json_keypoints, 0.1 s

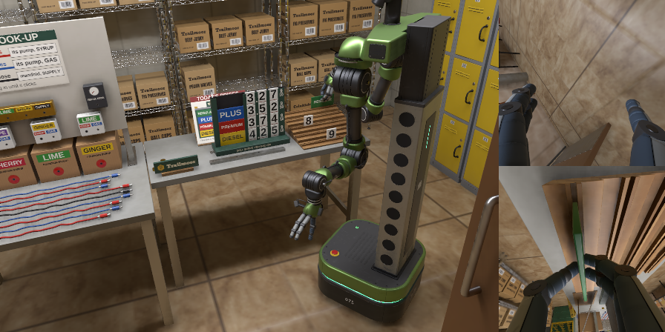R 557 -415 875, 21 38 -90, -83 55 4, 2, tips 0 -10 145, 12 9 147, -12 9 147. L 86 561 694, 1 59 -81, -2 -81 -59, 126, tips 0 75 145, 12 -74 147, -12 -74 147. Base. Camera -593 1667 1760, 56 -66 -49, -78 -62 -6
{"right": {"points": [531.9, -460.7, 983.7, 565.9, -421.1, 875.1, 547.9, -409.2, 875.9], "thumb": [0.0, -9.8, 145.2], "index": [11.5, 8.8, 146.6], "middle": [-11.5, 8.9, 146.5]}, "left": {"points": [84.2, 490.8, 790.8, 84.8, 502.4, 650.8, 87.1, 620.5, 736.9], "thumb": [0.0, 75.2, 145.4], "index": [11.5, -74.1, 146.5], "middle": [-11.5, -74.1, 146.5]}, "base": [0.0, 0.0, 0.000]}

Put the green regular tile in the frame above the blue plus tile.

{"right": {"points": [545.8, -441.5, 1034.5, 577.2, -399.4, 926.1, 560.3, -388.8, 927.2], "thumb": [0.0, -1.8, 141.9], "index": [11.5, 1.8, 143.7], "middle": [-11.5, 2.9, 143.5]}, "left": {"points": [84.2, 491.0, 790.8, 84.7, 502.6, 650.8, 87.1, 620.7, 736.8]}}
